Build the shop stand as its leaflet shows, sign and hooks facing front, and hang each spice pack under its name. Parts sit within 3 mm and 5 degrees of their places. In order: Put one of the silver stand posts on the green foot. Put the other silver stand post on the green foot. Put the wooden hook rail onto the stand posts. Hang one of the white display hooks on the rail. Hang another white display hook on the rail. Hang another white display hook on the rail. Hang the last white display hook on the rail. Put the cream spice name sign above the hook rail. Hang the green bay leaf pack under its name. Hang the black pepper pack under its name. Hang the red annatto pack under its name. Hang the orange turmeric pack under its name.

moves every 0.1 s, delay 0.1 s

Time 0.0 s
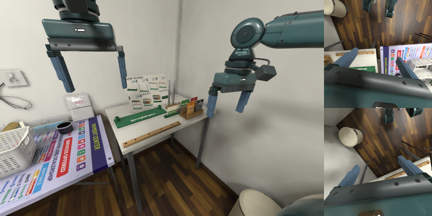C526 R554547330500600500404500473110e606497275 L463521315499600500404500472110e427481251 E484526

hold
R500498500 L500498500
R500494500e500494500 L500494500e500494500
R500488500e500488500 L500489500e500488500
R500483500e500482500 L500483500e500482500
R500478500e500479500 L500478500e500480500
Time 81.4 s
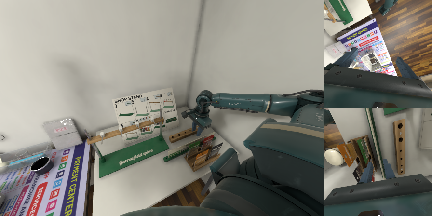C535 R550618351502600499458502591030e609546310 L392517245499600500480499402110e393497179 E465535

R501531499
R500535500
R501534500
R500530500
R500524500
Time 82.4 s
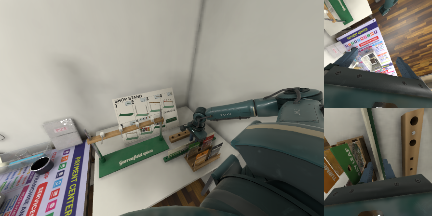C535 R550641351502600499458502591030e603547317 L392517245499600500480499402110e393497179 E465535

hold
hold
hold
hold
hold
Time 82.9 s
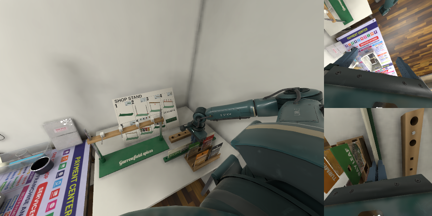C535 R550641351502600499458502591004e603547317 L392517245499600500480499402110e393497179 E465535

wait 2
R500486500
R499472500
R494458500
R488452499
R482447499
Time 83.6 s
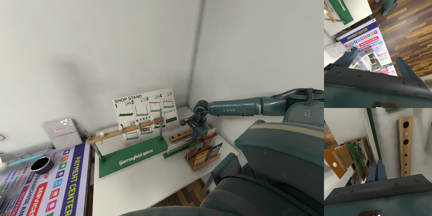C535 R549628351502600499458502591004e606546313 L392517245499600500480499402110e393497179 E465535

R478446499
R475447499500500500500
R473448500
R471449500
R470450500
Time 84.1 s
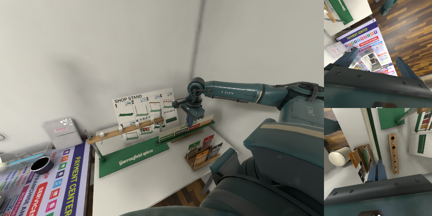C535 R536601351502600499459502591004e603543316 L392517245499600500480499402110e393497179 E465535

R468452499e475481521
R465453499e472476521
R462455499
R460458499
R457461499
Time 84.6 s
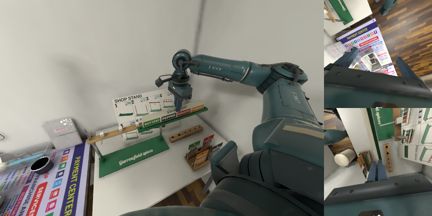C535 R518576351502600499459502591004e590533327 L392517245499600500480499402110e393497179 E465535

R455464499
R451468499
R448473499
R445481499
R443488499e447483505
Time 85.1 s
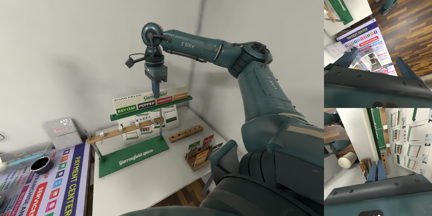C535 R493559351502600499459501591004e567522336 L392517245499600500480499402110e393497179 E465535

R443499499e447488502
R444508499
R450520499
R458527500
R474529500
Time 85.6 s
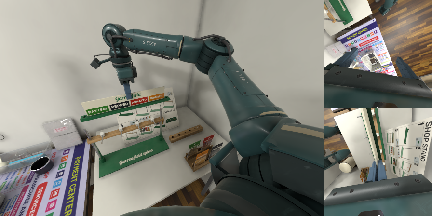C535 R465563350503600500459501591004e539518337 L392517245499600500480499402110e393497179 E465535

R489525500
R498515500
R501506500
hold
hold
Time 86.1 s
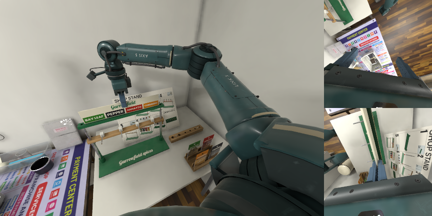C535 R461571350502600500459501591004e533522338 L392517245499600500480499402110e393497179 E465535

R501504501
R501509501
R501512500
R500512500
R500512500
R500511500
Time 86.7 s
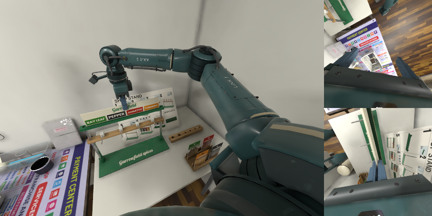C535 R461576350502600500459501591004e534524338 L392517245499600500480499402110e393497179 E465535

hold
R500502500
hold
hold
R497500505
R495500509
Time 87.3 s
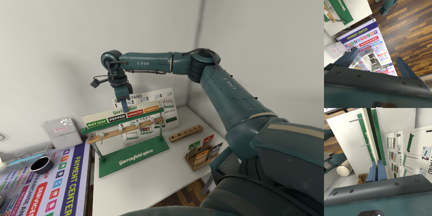C535 R461579350502600500459501591004e534525339 L392517245499600500480499402110e393497179 E465535

R496500507
R499500502
R502501495501500501500
R505501491
R504501492
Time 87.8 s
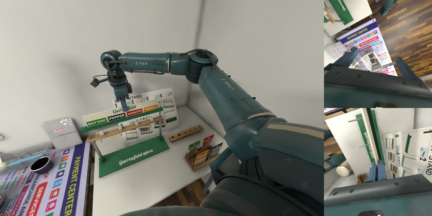C535 R460579352502600501459500591004e533526339 L392517245499600500480499402110e393497179 E465535

hold
hold
hold
R500501500500500500526
hold
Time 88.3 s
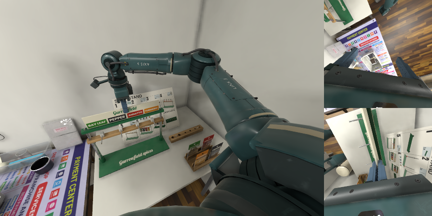C535 R461579350502600501459500591004e534525339 L392517245499600500480499402110e393497179 E465535

hold
hold
hold
hold
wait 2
R500488500
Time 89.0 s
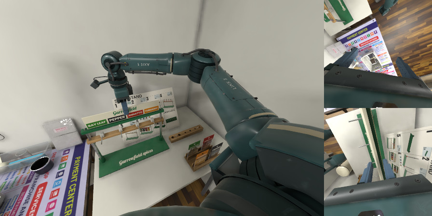C535 R461579350502600501459500591030e534526339 L392517245499600500480499402110e393497179 E465535

R501475500500499500540
R508465499500494500540
R518464498501489500540e517482497
R532470497502484500540
R543481497502482500537
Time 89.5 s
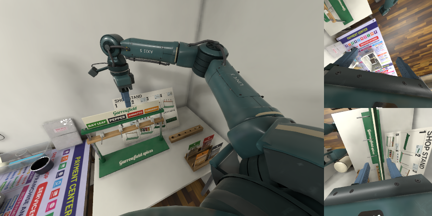C535 R466566350501600502449499586053e537521338 L392517245499600500480499402110e393497179 E465535

R547494498501481500500
R545504499501480500500
R542512500502480500500
R540516500502481500500
R537519501502481500500
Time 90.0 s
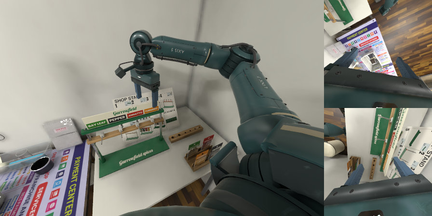C535 R488566349500600505423497563086e560522337 L392517245499600500480499402110e393497179 E465535

R535521501502481499500
R534522501502481499500
R533523501502481499500
R531525502502481499500
R531526502502481499500
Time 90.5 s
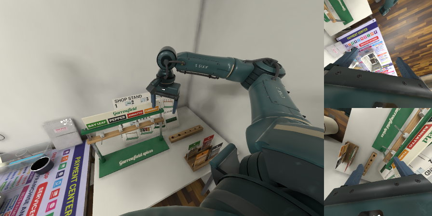C535 R506577349498600507406496533086e579531333 L392517245499600500480499402110e393497179 E465535

R530526502503481499500
R531527502503481498500
R530528503503480498500
R531530503502480498500
R532531503502481499500
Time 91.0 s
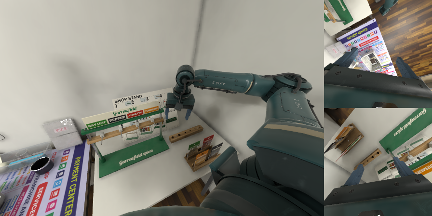C535 R522591350497599511400497498086e594539324 L392517245499600500480499402110e393497179 E465535

R532532503503481499500
R533534503503481498500
R534535503503482498500
R529530503503486498500
R522522502502490499500
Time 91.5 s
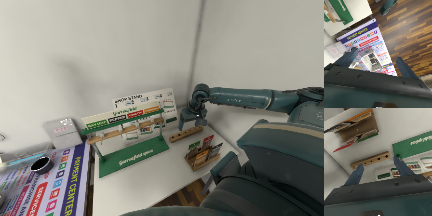C535 R539609351495599513406500466086e607545311 L392517245499600500480499402110e393497179 E465535

R512512501501494499500
hold
hold
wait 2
B499501500
B490503501
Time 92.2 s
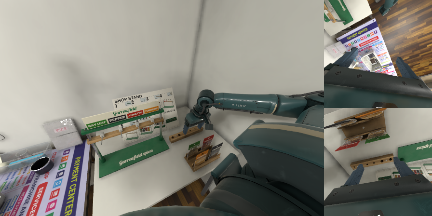C535 R544613351495599514409502459086e610546307 L392517245499600500480499402110e393497179 E465535

B477506504
B466509506
B465509506
B475506504
hold
